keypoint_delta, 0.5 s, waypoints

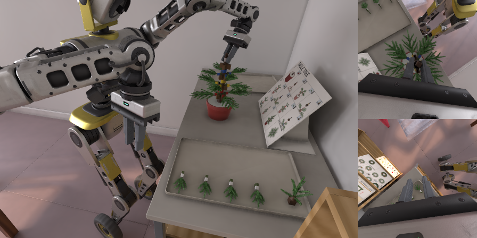R -104 325 380, -10 99 -13, -77 0 63, 25. L 218 296 923, -42 87 -27, -56 -1 83, 17. Base. Camera 1376, 1 56 83, 100 -1 0

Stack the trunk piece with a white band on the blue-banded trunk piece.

R500500500500500500500500500 L500500500489501516510501484
